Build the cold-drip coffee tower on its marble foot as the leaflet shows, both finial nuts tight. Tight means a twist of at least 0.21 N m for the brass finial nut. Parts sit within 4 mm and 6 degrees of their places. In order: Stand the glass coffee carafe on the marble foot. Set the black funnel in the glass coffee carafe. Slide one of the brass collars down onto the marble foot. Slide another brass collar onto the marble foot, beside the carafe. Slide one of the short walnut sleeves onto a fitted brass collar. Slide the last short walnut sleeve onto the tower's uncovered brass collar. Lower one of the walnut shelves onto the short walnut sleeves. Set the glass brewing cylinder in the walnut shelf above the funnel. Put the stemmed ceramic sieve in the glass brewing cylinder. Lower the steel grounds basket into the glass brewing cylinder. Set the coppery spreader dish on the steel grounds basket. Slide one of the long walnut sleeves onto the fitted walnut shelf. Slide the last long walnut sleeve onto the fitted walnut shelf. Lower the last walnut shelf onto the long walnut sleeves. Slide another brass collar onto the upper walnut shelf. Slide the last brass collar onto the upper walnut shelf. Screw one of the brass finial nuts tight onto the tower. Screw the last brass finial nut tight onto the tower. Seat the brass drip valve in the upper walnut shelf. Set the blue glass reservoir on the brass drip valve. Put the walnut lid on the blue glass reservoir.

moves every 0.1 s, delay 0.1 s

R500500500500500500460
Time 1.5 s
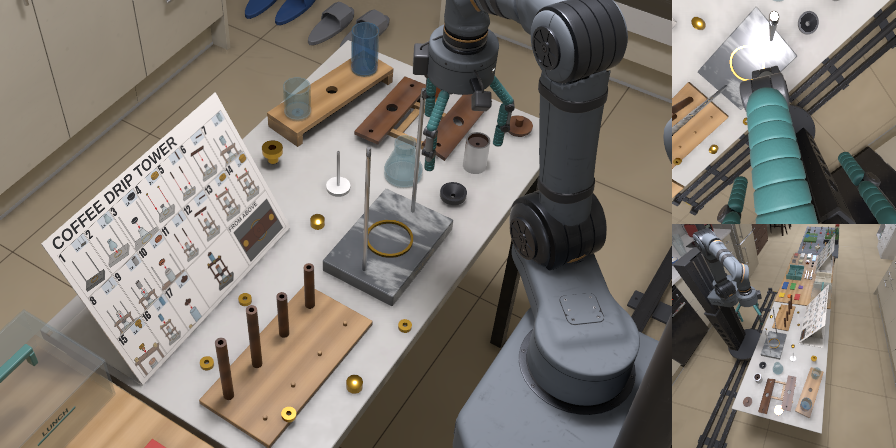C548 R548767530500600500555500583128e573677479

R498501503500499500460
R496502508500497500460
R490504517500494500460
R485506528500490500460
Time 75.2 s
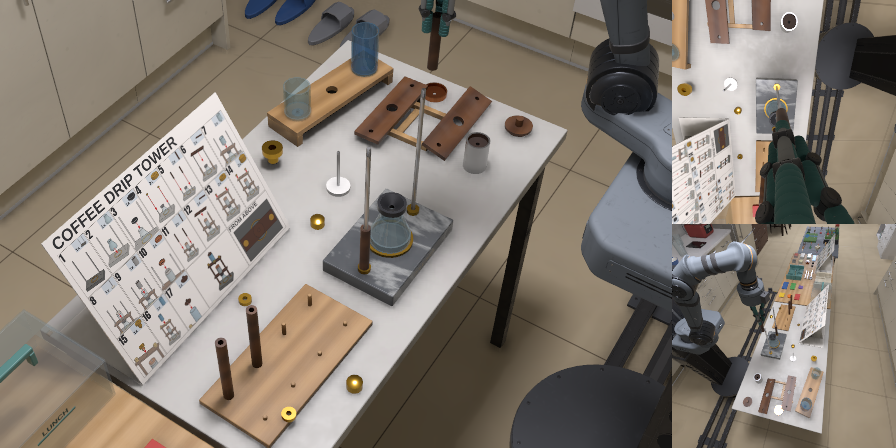C548 R542736566499600499598501520016e597678552

hold
R500500500501500499500
hold
hold
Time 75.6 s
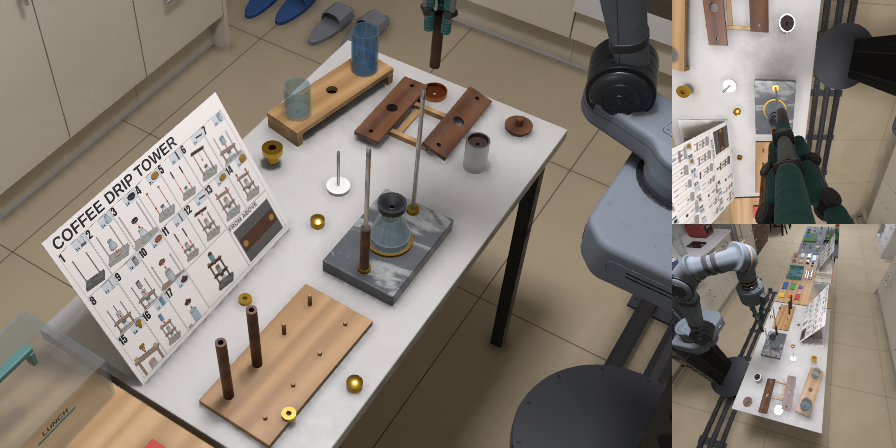C548 R542736567500600500598500520016e597678552

R498502496
R496504492
R492506486
R490508483
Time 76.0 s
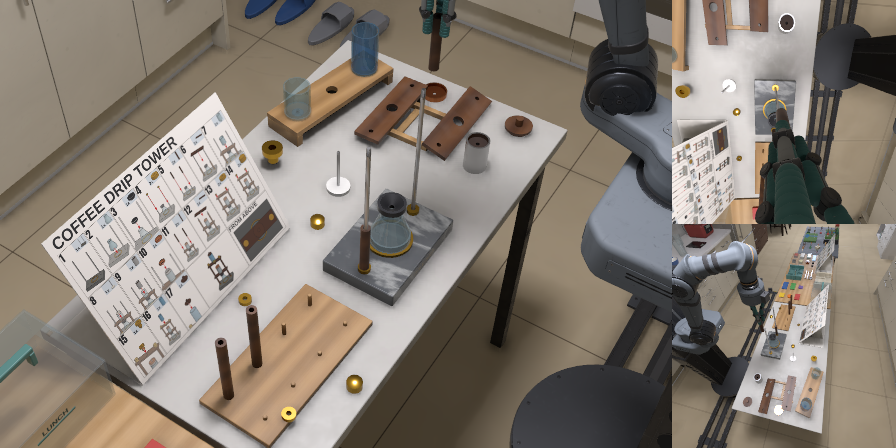C548 R541736565500600500598500520016e597678551

R491507485
R494505490
R498505496
R499506499
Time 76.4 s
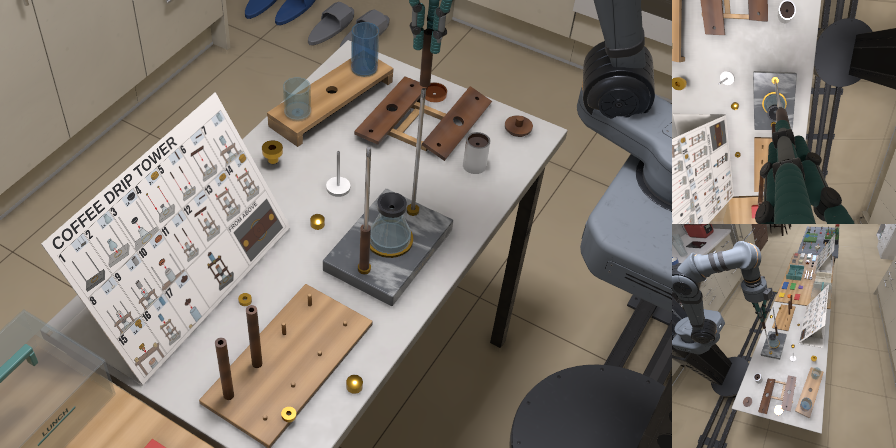C548 R538739559500600500598499520016e594678549

R500506500
R500506500
R500507500
R500507500
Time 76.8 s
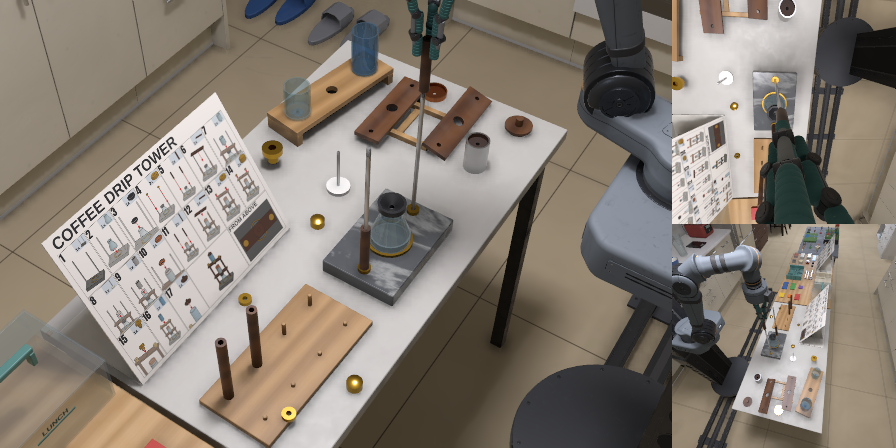C548 R538742559500600500598500520016e595678549

R500507500
R500507500500499501500
R500506500500492501500
R500504500500485500500
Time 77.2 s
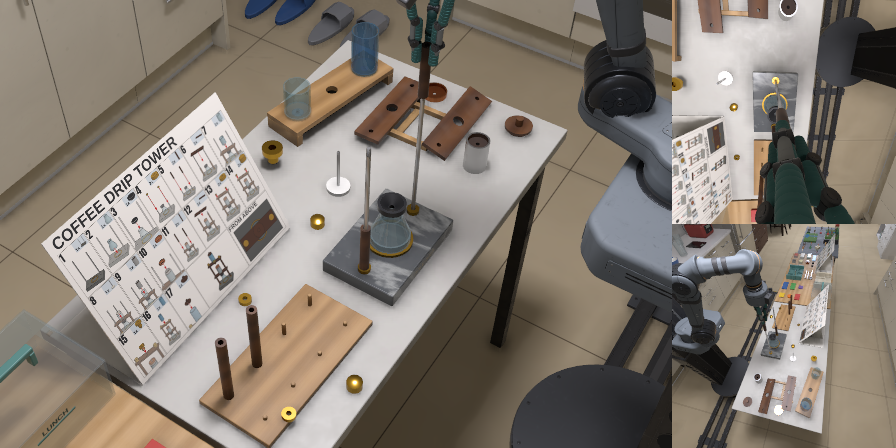C548 R537746559500600500598500521016e596678549

R500505500501481500500
R500506500500483500500
R500505501500496500500
R500505501500511499500
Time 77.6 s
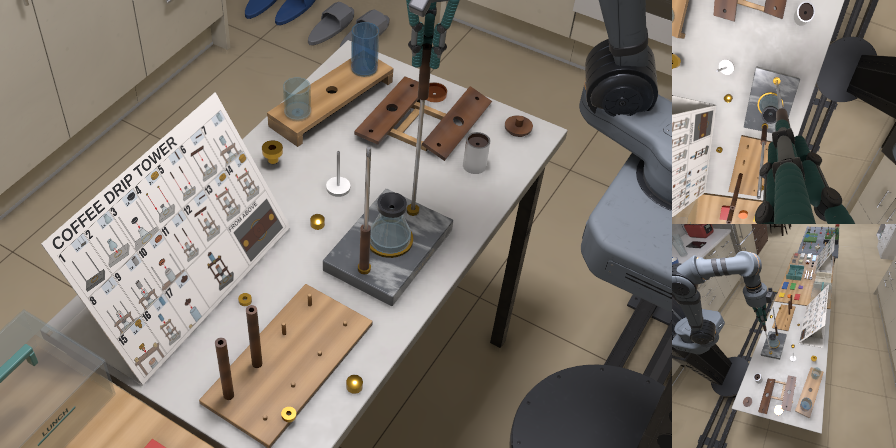C548 R538747559499600501590500543017e596678549

R500506500500518499500
R500506500500518499500
R500504500500512500500
hold
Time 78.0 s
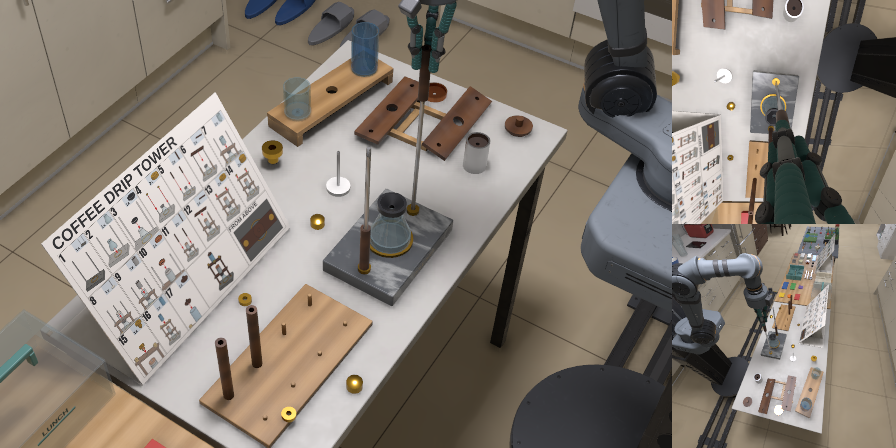C548 R538749559500600501597500524016e596678549

hold
hold
R499506500
R500514500
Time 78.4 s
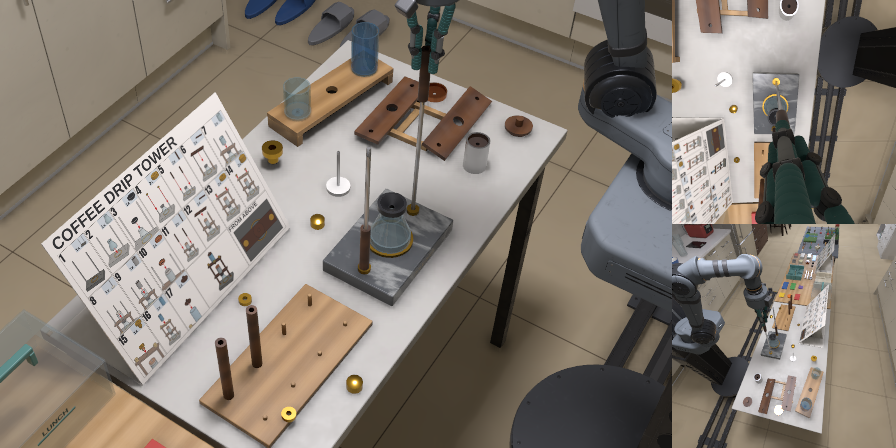C548 R538749559500600501598500520016e596678549

R500525500
R500533500
R500537500
R500537500500500500500
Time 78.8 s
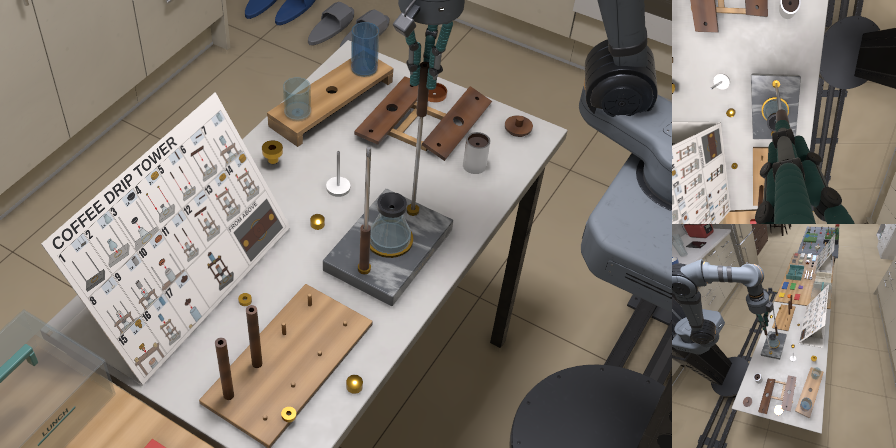C548 R538759559500600501598499520016e596678549

R499532500501500496500
R499527500502500491500
R498524500503500487500
R498524500503500485500
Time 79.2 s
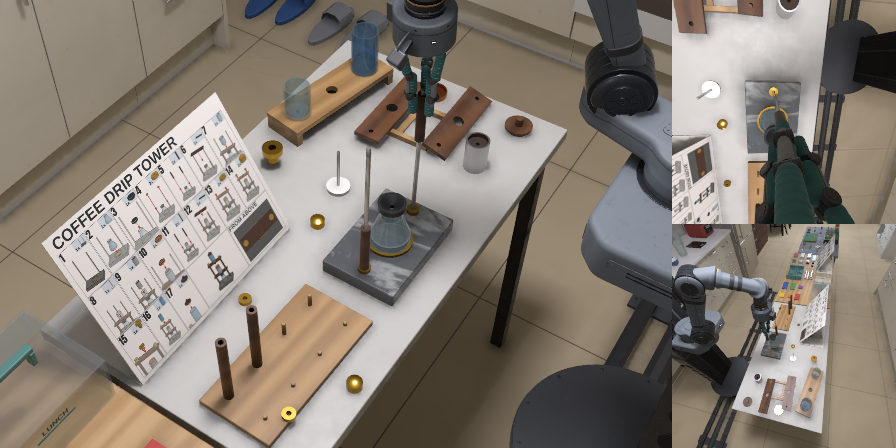C548 R538773559507600502598493520017e588680550

R497526500504500483500
R497526499505500482500
R497524499505500482492
R497524499504500483500
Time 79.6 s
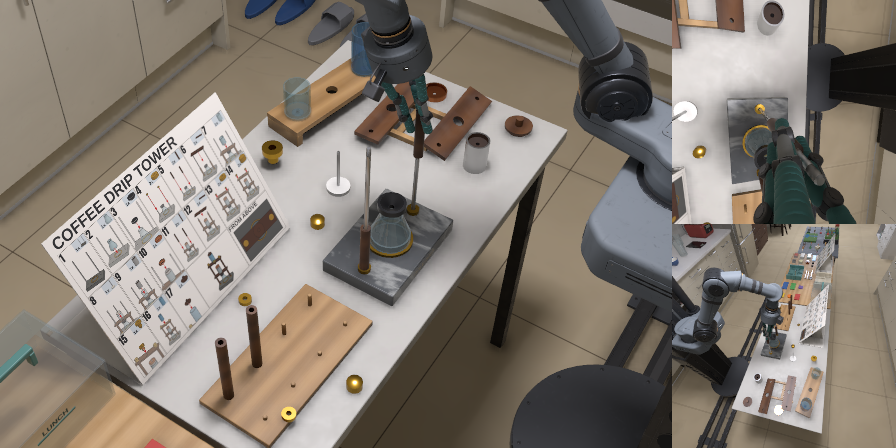C548 R537783559530595506593469519020e569689548

R498524499503499489500
R498526499502499495500e484521500
R499529499e490518503
R499534500e490516503
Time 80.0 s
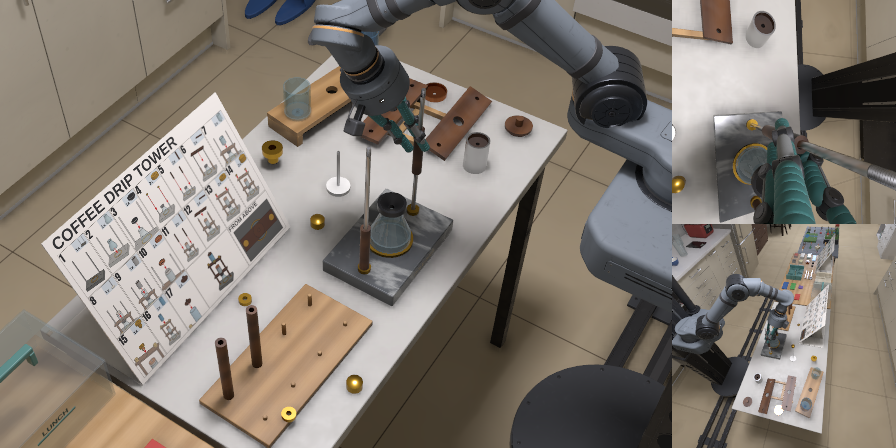C548 R537794558547588511586452517020e554701546

R499536500
R499535499
R499527499
R499519500
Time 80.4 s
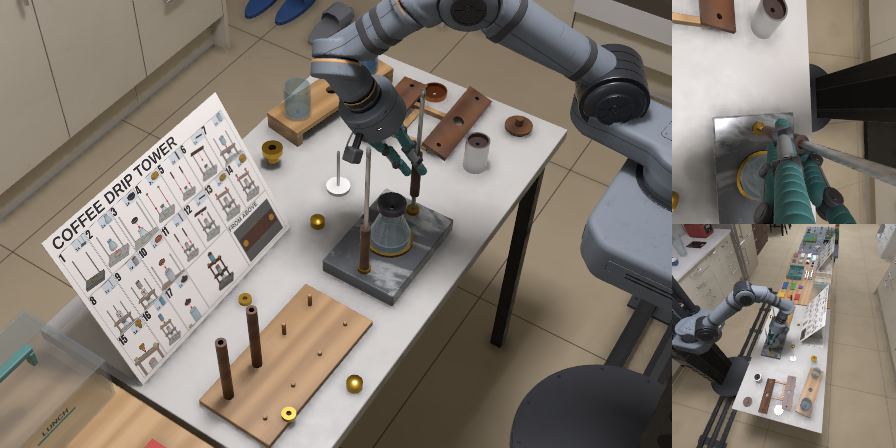C548 R537809558547588511586452518020e549709547

R499514500500500501500
R499510499
R500506499
hold
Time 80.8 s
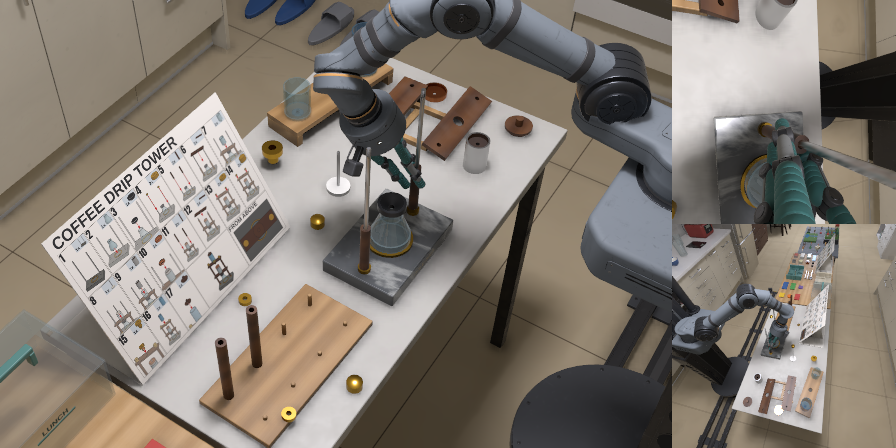C548 R537816558546588510587453517020e547712547

hold
R499499500
hold
R499499500500500500518
hold
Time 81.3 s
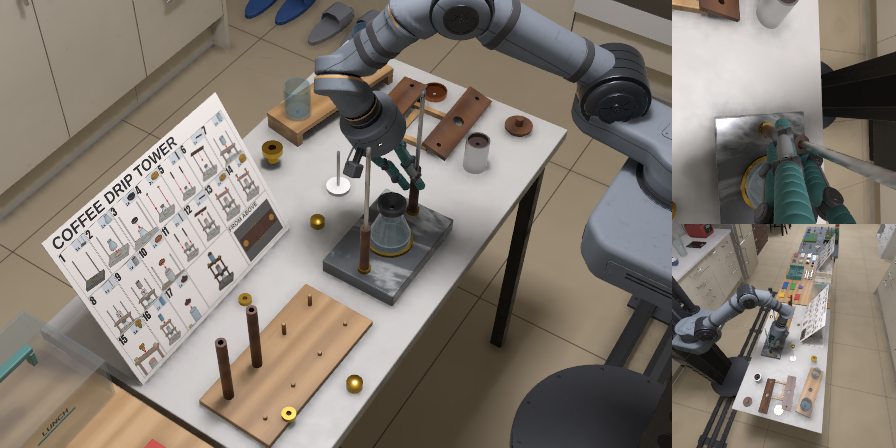C548 R537817558546588510587453518020e547712547

R500500500
hold
hold
hold
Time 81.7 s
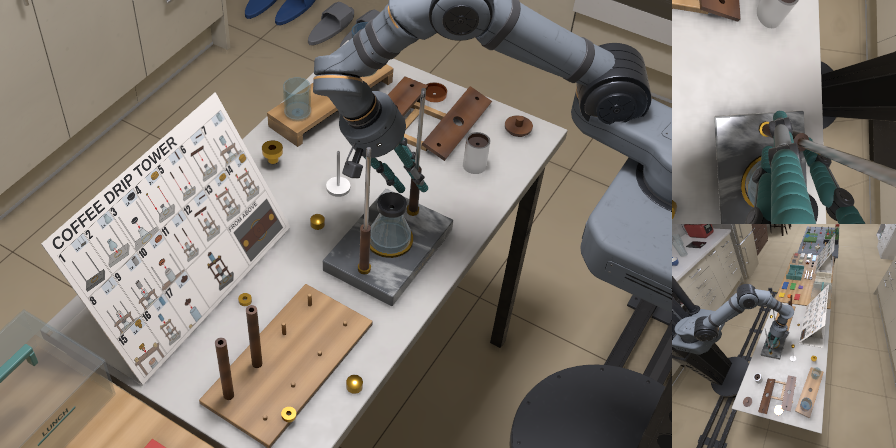C548 R536816558546588510587453518038e547712547

hold
hold
R496496499
R490491498
R484486496
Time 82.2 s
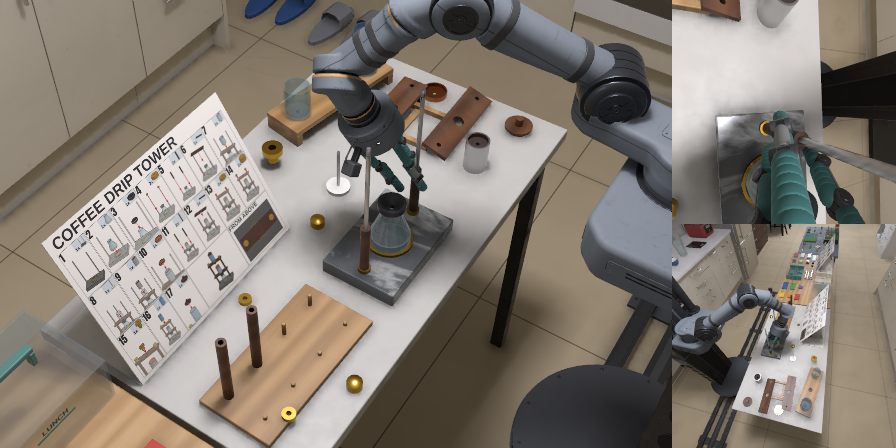C548 R535815558546588510587453518038e547712547

R481482495
R480477496
R481474498
R486480504500502501500
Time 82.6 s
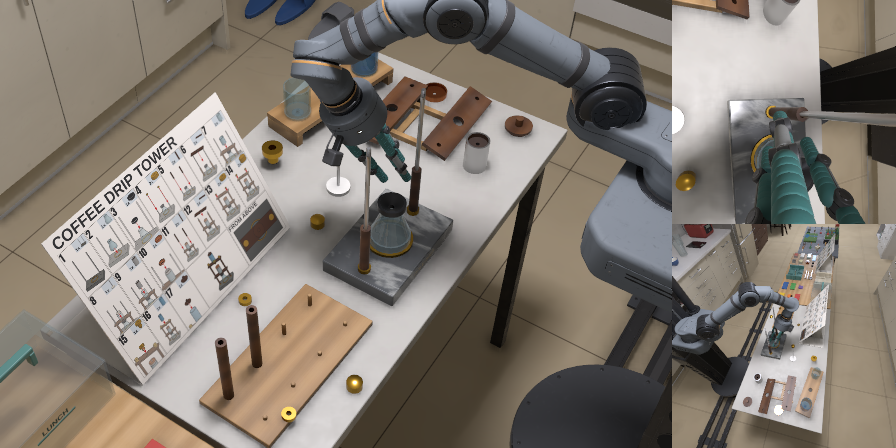C548 R527806556546588510587453517038e545712545

R492489512501504502500
R499500524501507504500
R504509534501510506500
R506515542501512508500
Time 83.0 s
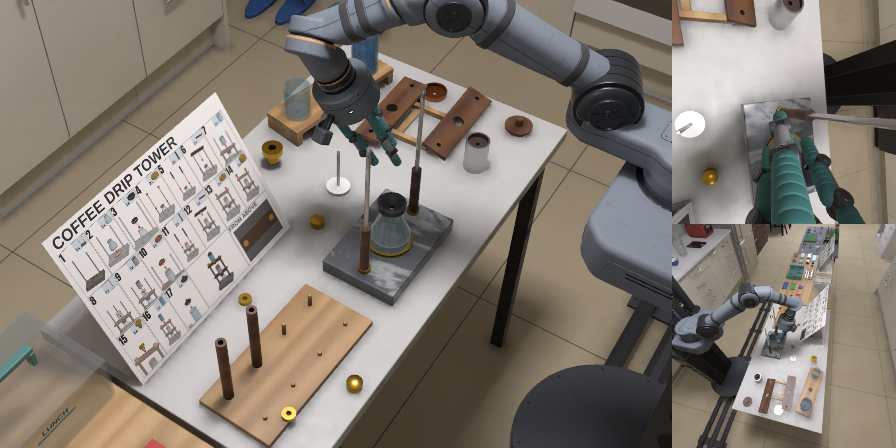C548 R524803563542590507590457510038e545711548

R507517546502513509540
R508517548502514510540
R507517549502514510540
R507517549502514510540
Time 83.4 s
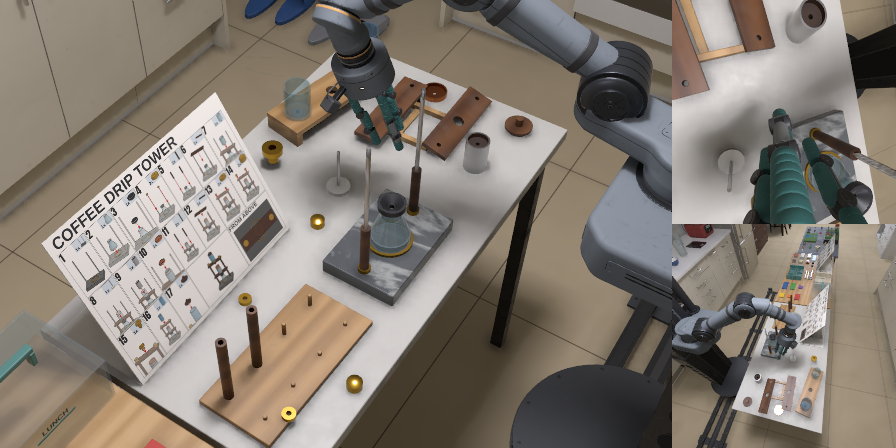C548 R527811583531595502595469490047e552711563

R507518549502514510540
R507517549502514510533
R507517549501514510500
R507517549502514510500
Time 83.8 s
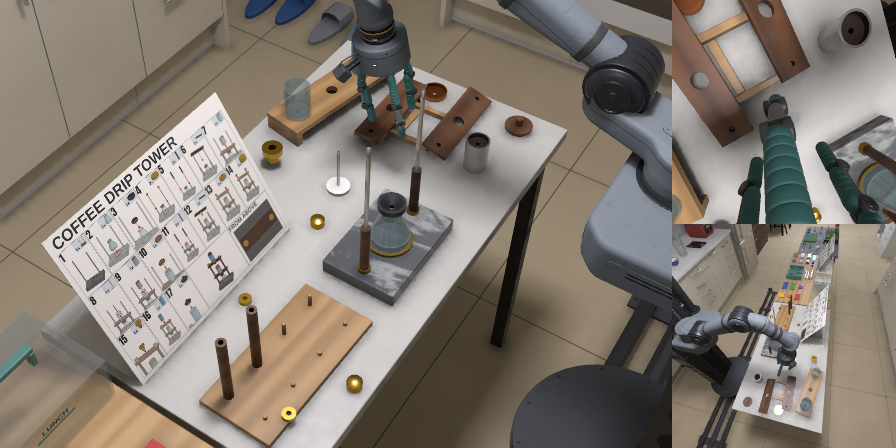C548 R531818605517598499594483469082e560713578

R507517548502514509500
R506515543502512509500
R505512536502510508500
R503508526501507506500
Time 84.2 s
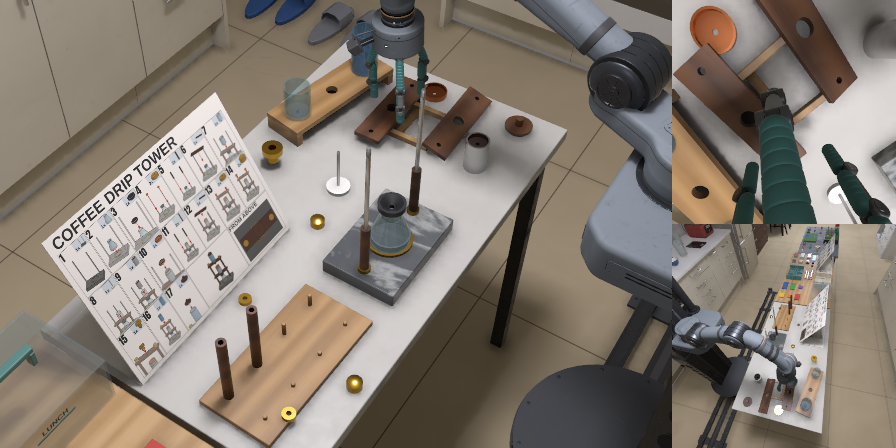C548 R534826624504600499587495451092e567719592

R502505515501504503500
R501503507501502501500
hold
hold
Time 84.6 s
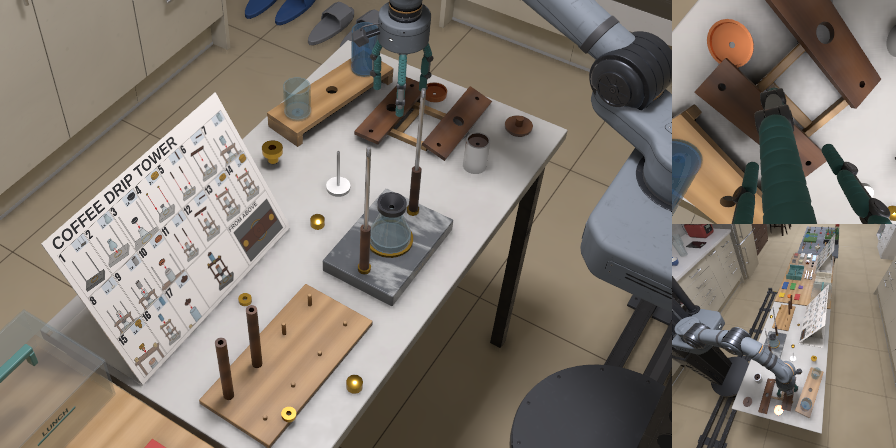C548 R534828630500600499584499446092e570721596

hold
hold
hold
R499500499
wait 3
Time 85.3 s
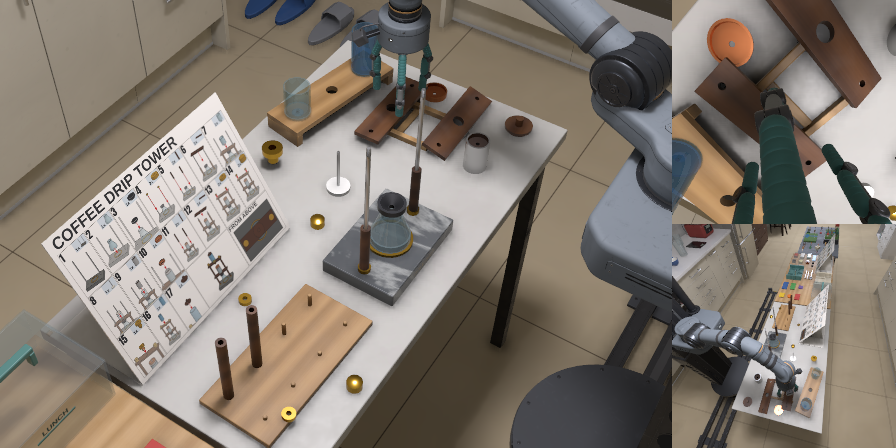C548 R534828630500600500584499446092e570721596

R500506502
R499514503500499501500
R499520504
R500522504
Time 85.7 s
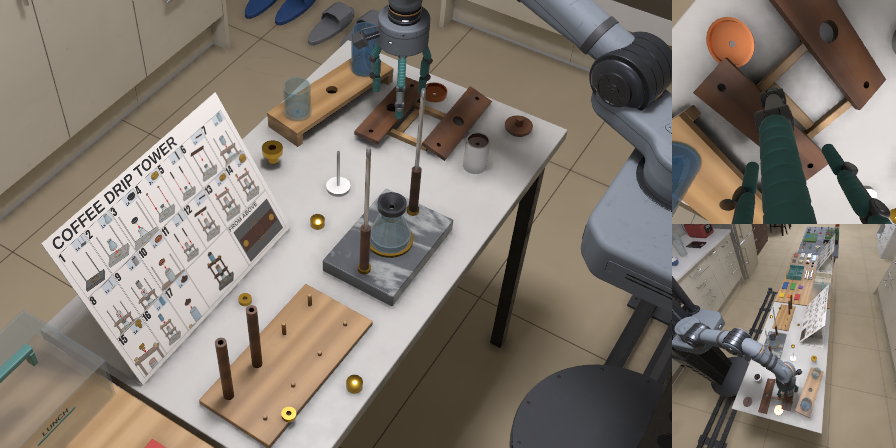C548 R534830631500600499585500447092e569723597

R500520502
R499516501
R500509500
hold
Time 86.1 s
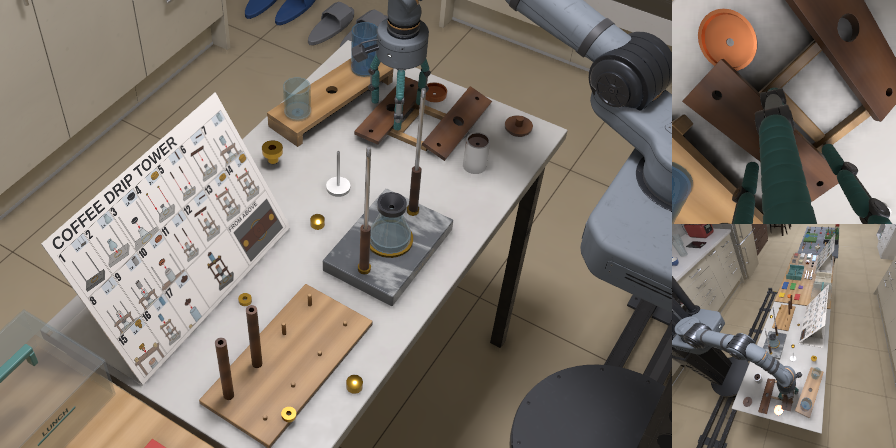C548 R534839632500600499585500447092e568730599

hold
R500499500500500500485
hold
hold
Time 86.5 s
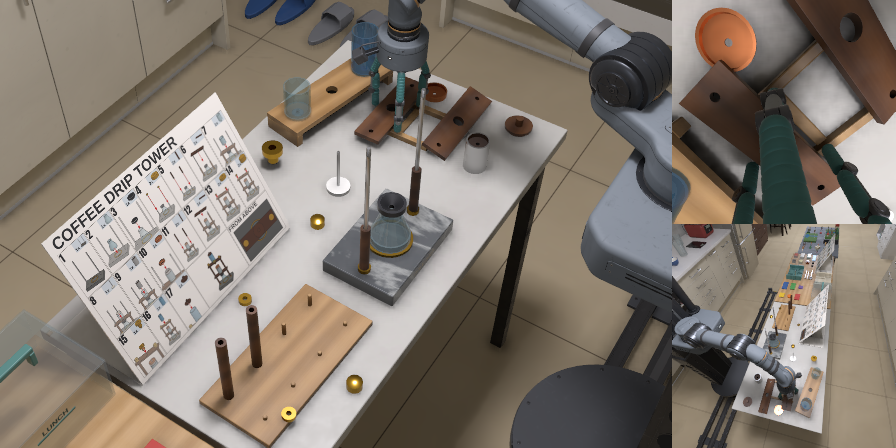C548 R534840632500600499585500447091e568730599

hold
hold
hold
R500500500500500500494
R500495500
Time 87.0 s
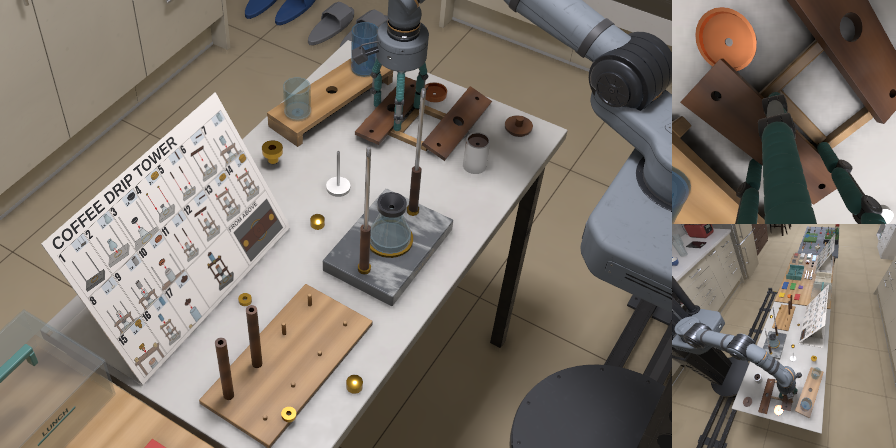C548 R534839632500600500585500447081e568730599

R500489500
R500485500
R501486499
R500491500
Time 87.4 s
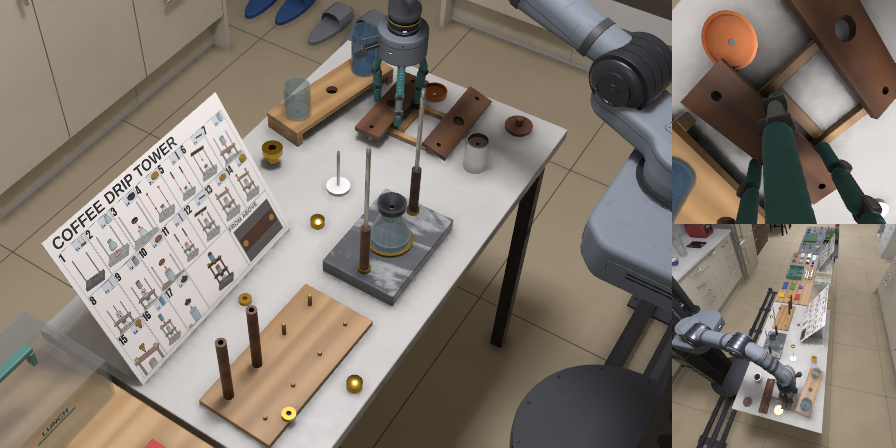C548 R534836632499600500585500447081e569727598

R500497500
hold
hold
R499496496
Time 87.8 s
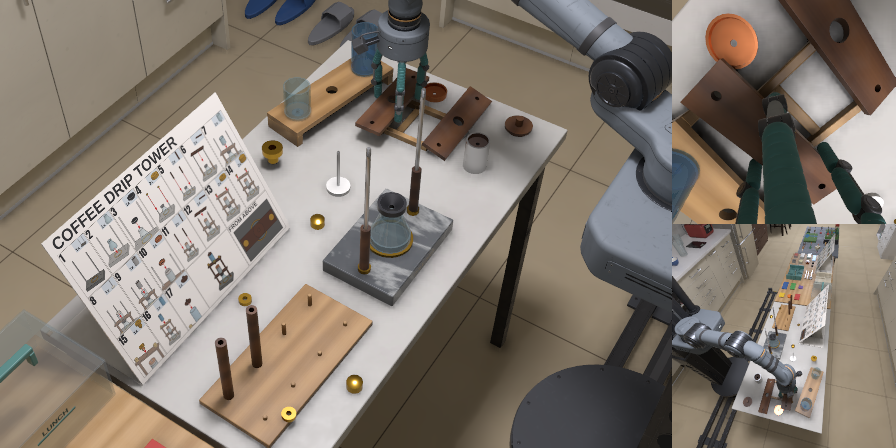C548 R534833632500600499585500447081e569726598

R497490490
R495482481
R493475473e500476483
R491469466500500499500e500472477
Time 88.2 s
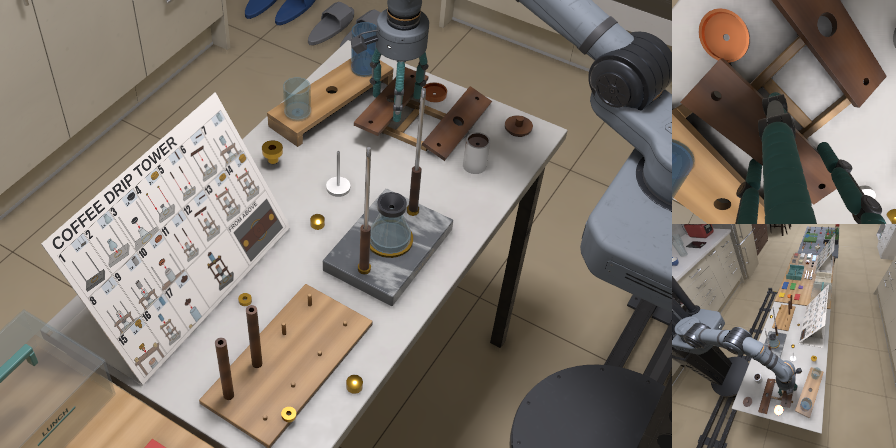C548 R533829628499600500585501447081e569721595

R490465464
R489464462
R489465462
R489465462
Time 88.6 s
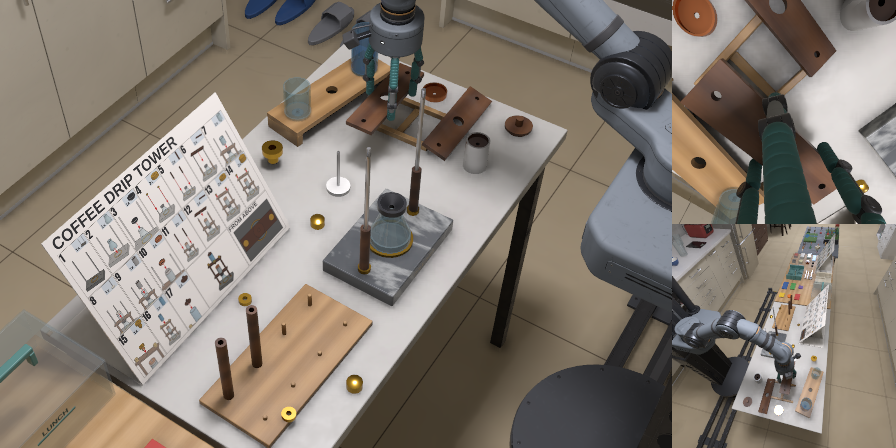C548 R528815612499600501585501447081e569708584

R490465462
R490465462
R489465462
R489465462499501499500
